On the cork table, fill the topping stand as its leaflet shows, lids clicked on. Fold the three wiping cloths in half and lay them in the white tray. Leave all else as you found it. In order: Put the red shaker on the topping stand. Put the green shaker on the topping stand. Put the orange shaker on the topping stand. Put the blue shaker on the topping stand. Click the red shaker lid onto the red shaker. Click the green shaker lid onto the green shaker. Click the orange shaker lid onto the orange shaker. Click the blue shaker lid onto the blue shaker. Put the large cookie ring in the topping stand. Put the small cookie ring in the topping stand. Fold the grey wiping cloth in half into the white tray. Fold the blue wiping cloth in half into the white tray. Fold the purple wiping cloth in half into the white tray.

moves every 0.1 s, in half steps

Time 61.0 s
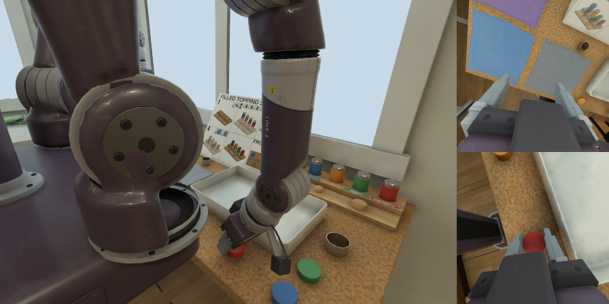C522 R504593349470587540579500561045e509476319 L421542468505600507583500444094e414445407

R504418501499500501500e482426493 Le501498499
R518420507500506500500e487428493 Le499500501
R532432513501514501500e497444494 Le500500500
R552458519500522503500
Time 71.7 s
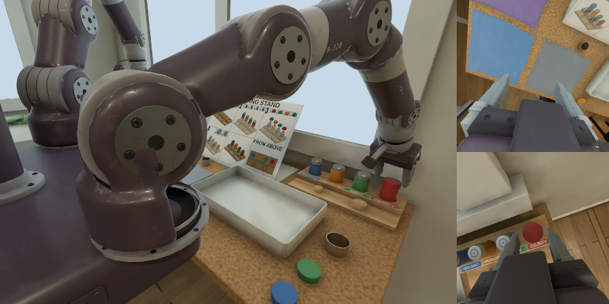C522 R616573390540586530559500419058e542486343 L421542468505600507583500444094e413444406

R437470452499478501500
R446492455500472503500
R451508458500468503500
R453510460499468501500
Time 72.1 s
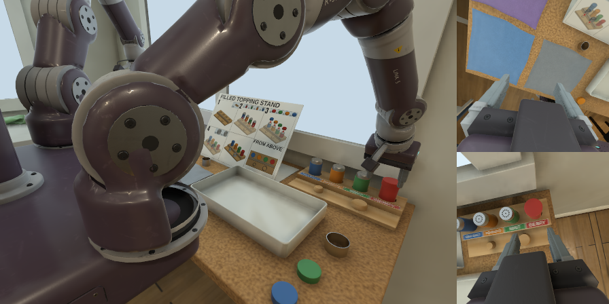C522 R604570381534587537573500431058e538475336 L421542468505600507583500444094e414444407

R450510459499466501500
R451508458501468501500
R451508461501468501500
R451510461500468500500
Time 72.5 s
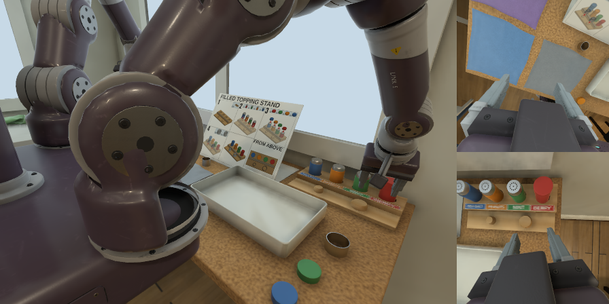C522 R594572373525587544587500450058e536472329 L421542468505600507583500444094e414444407

R451510461500468500500e500490475 Le500500500
R451510458500466503500
R451510458500468503500
R451510461500468500500
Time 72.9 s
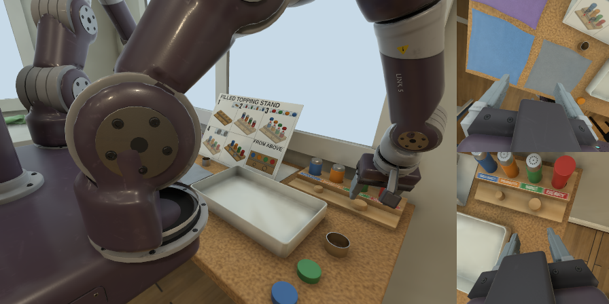C522 R585574365514587548596500471058e536470324 L421542468505600507583500444094e414444407

R451510461500468500500
R450510459500468503500
R451510458500466503500
R453508460500468500500
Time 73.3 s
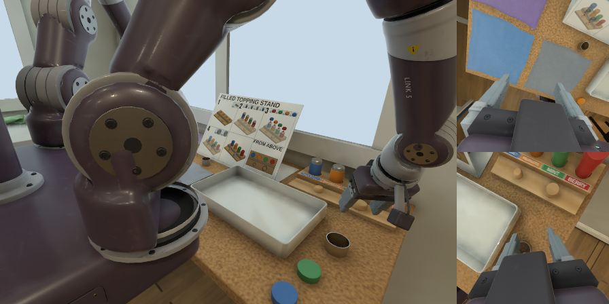C522 R575577357503587550600500494058e536470319 L421542468505600507583500444094e414444407

R451508458500468500500
R451510458499468501500
R451510458499468501500
R451508458500468500500
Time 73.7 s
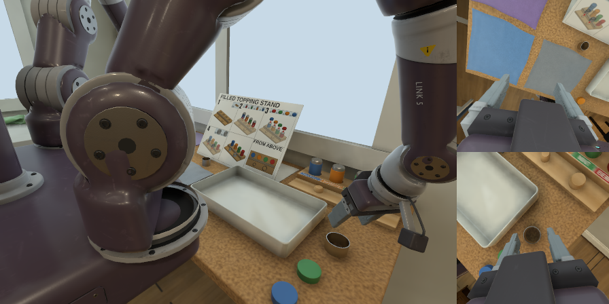C522 R565579349492587549599500517058e535469314 L421542468505600507583500444094e414444407

R451508458500468500500
R451510458499468501500
R453510457499468501500
R453510457499466501500
